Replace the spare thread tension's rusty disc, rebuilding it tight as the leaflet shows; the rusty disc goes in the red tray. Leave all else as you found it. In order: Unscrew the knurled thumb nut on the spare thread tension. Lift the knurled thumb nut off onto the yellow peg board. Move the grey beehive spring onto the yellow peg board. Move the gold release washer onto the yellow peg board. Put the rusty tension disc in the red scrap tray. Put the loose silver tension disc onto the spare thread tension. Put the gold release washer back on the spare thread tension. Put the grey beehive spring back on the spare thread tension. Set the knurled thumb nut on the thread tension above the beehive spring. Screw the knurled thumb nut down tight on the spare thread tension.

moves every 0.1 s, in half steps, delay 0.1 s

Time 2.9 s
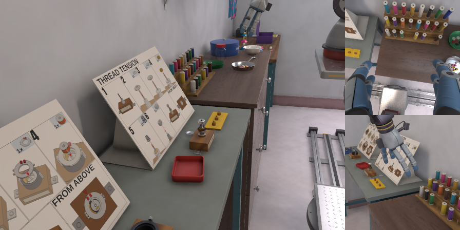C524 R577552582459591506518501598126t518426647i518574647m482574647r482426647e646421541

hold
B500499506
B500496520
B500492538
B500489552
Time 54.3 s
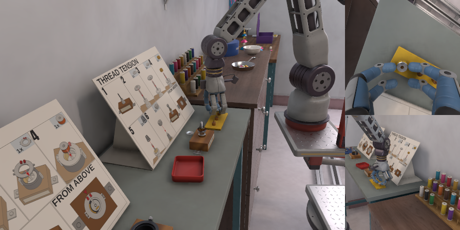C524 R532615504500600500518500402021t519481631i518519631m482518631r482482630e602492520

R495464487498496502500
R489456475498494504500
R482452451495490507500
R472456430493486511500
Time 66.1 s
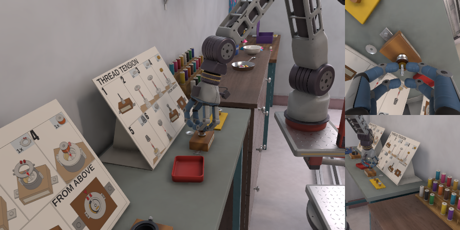C524 R511605453470593481553500415012t519486630i518514630m482510630r482490630e597495506

hold
Rt500506497i500490495m500495498r500504498
Rt500505498i500492497m500498500r500502500
Rt500504499i500494498m500501501r500499501
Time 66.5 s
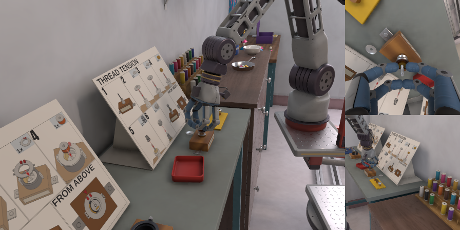C524 R511605453470593481553500415012t519486630i518514630m482506628r482493628e597495506

Ri500493497m500500501r500500501
R500498500t500505497i500492496m500499499r500502499
R500490500i500491495m500497498r500503498
R500480500t500505497i500492496m500498499r500502499
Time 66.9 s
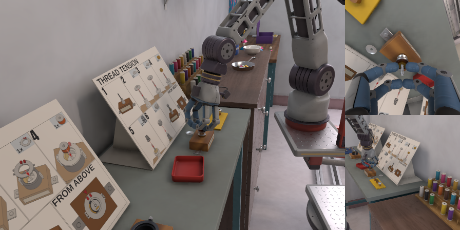C524 R511604453470593481553500415012t519486631i518514631m482507628r482493628e597495506

R500474500t500503499i500495498m500501501r500499501
R500472500
R500472500
R503474508500500498500
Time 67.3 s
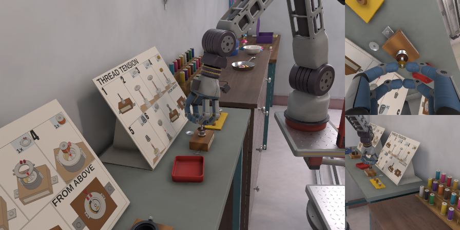C524 R511598453470593481553500415012t519486631i518514631m482508629r482492629e600494508

R509478523500502498500
R519488545
R528498566502504500500
R535510579502506498500
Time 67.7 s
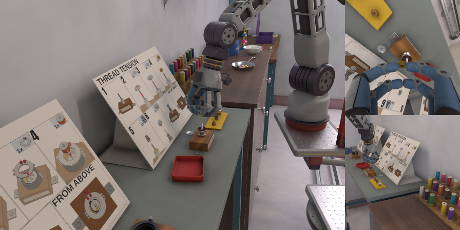C524 R515596462470594482551500414012t519486631i518514631m482508629r482492629e606492513

R536520583500506498500
R533530576500506498500
R528540566502506498500
R521540547
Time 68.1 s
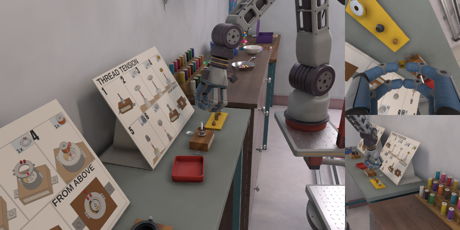C524 R522602478470594484547500412012t519486631i518514631m482508629r482492629e612490519

R511532523
R505520509
R502510502
hold
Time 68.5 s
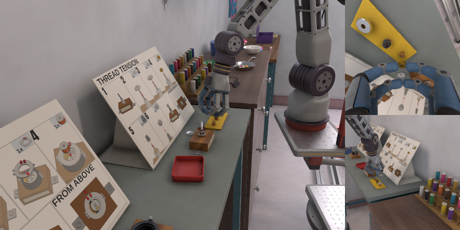C524 R524607482471594484547500412012t519486631i518514631m482508629r482492629e611490519

hold
hold
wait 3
R500510500500502500500
R500518500
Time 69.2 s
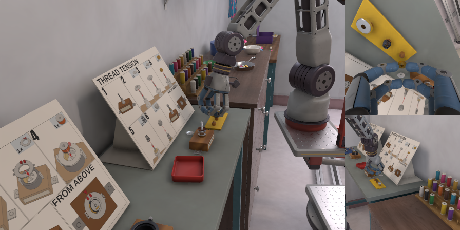C524 R524608482470594484546500411011t519486631i518514631m482508629r482492629e610490519

R502524500
R502526500
R502522500
R500514500
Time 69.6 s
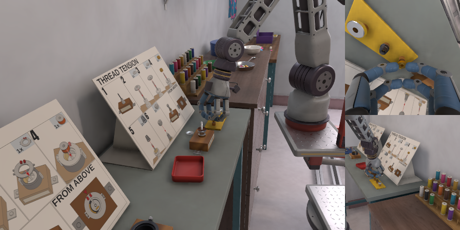C524 R524613482471594485546500411011t519486631i518514631m482508629r482492629e607491517

hold
hold
R500500500
hold
Ri501497499
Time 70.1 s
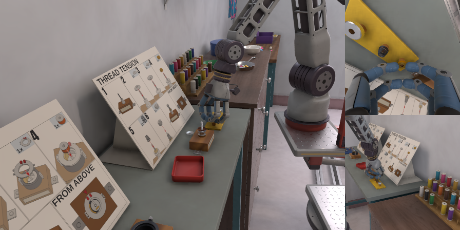C524 R524614482470594485546500411011t519486631i518514631m482508629r482492629e607491517

Rt500501500i500499500
Rt500499500i500501500
Rm500501500r500499500
R500500500500498500500t500498500i500501500m500502500r500498500
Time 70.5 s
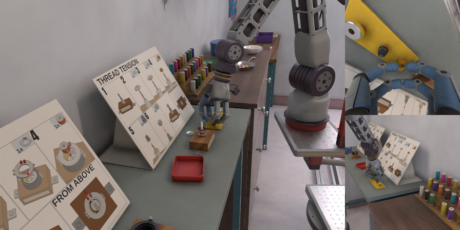C524 R524614482470594485546500411013t519485631i518514631m482508629r482492629e607491517

Rt500497500i500504500m500507501r500493501
Rt500496499i500505499m500509501r500491501
Rt500498499i500503499
Ri500501500r500495501
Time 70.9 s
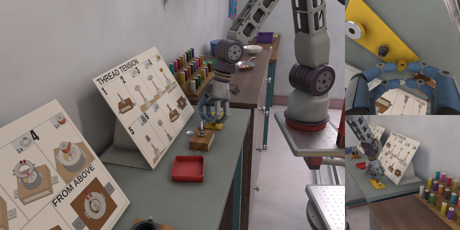C524 R524614482471594484547500412020t519482631i518518630m482516630r482484630e607491517

Rm500502501r500498501
R500496500t500497500i500503500m500504500r500496500
R500490500t500495500i500505500m500506500r500494500
R500482500m500505500r500495500
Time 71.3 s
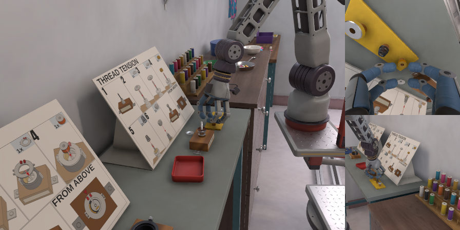C524 R524613482471594484547500412025t519479630i518520630m482520630r482480630e607491517

R498474498
R493460487i500501500
R485448470500498500500
R475446443500496502500
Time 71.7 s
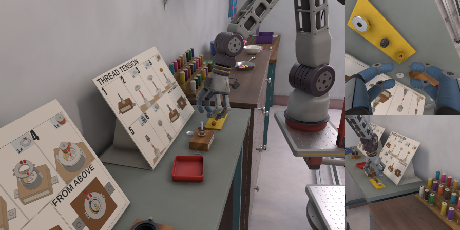C524 R523604479470594484547500412030t519477630i518523631m482523630r482477631e611490518

R465454421500494502500
R458468410498494502500
R458482410498494502500
R467498426
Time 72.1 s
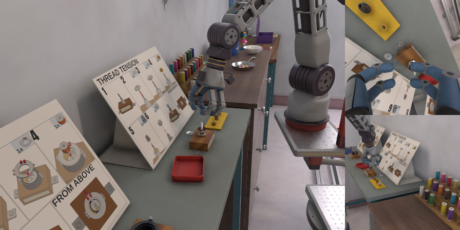C524 R515597461470594482551500414030t519477630i518523631m482523630r482477631e604492512

R476510445498496500500
R487520470
R497526492
R500526500
